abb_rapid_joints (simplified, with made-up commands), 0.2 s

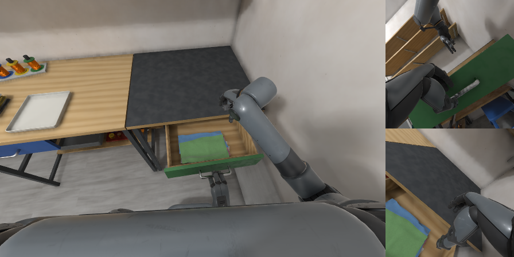R joints 9 31 -23 127 18 -85 29, 515 -171 902, -1 0 -100, 98 19 -1, 79, tips 16 -1 124, 28 95 125, 6 95 125, -13 40 67. L joints 10 1 -104 69 -67 -105 118, 271 -117 737, 73 7 -68, -68 -9 -73, 28, tips 17 -25 124, 26 -69 125, 6 -68 125, -13 -40 67. Torso joints 648. Base. Head -3 57. Camera 120 -4 1389, 54 -3 -84, -5 -100 0
T_ROB_R: MoveAbsJ [8.5,31.4,-23.1,127.4,17.8,-85.2,28.7], v10, fine, tool0;
T_ROB_R: g_MoveTo 79.2;
T_ROB_R: Set_thumb [16.5,-1.0,123.8];
T_ROB_R: Set_index [28.0,94.9,125.4];
T_ROB_R: Set_middle [5.6,94.6,125.1];
T_ROB_R: Set_ring [-13.1,40.3,66.6];
T_ROB_L: MoveAbsJ [9.6,0.6,-103.7,68.6,-66.5,-104.9,118.1], v10, fine, tool0;
T_ROB_L: g_MoveTo 27.6;
T_ROB_L: Set_thumb [16.9,-24.7,123.5];
T_ROB_L: Set_index [25.5,-69.2,124.7];
T_ROB_L: Set_middle [5.6,-68.5,125.1];
T_ROB_L: Set_ring [-13.1,-40.1,66.8];
Set_torso [648.1];
Set_base [0.0,0.0,0.0];
Set_head [-2.9,57.3];

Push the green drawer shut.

T_ROB_R: MoveAbsJ [8.7,31.3,-23.0,127.3,17.9,-85.2,28.6], v10, fine, tool0;
T_ROB_R: g_MoveTo 89.5;
T_ROB_R: Set_thumb [16.6,-6.9,123.8];
T_ROB_R: Set_index [28.7,99.7,125.3];
T_ROB_R: Set_middle [5.6,99.8,125.1];
T_ROB_R: Set_ring [-13.3,39.8,67.0];
T_ROB_L: MoveAbsJ [8.9,-0.2,-103.6,66.3,-67.5,-104.5,119.4], v50, fine, tool0;
T_ROB_L: g_MoveTo 27.4;
T_ROB_L: Set_thumb [17.0,-25.3,123.6];
T_ROB_L: Set_middle [5.6,-67.7,125.0];
T_ROB_L: Set_ring [-13.3,-40.7,66.6];
Set_base [0.1,0.0,0.0];
